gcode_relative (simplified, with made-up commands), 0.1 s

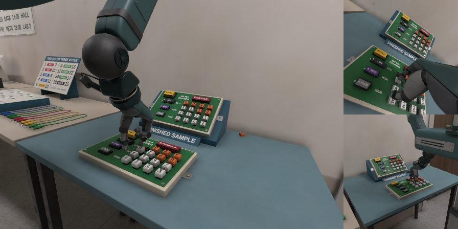R 319 44 63, -9 15 -98, 99 -13 -11, 21, tips 16 22 125, 16 72 125, 6 44 74. Base. Camera 22 -249 272, 82 50 -29, 53 -85 5

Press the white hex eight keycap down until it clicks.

G91 G1 X0.2 Y0.3 Z-5.4 A0.0 B0.0 C0.0 S21.1
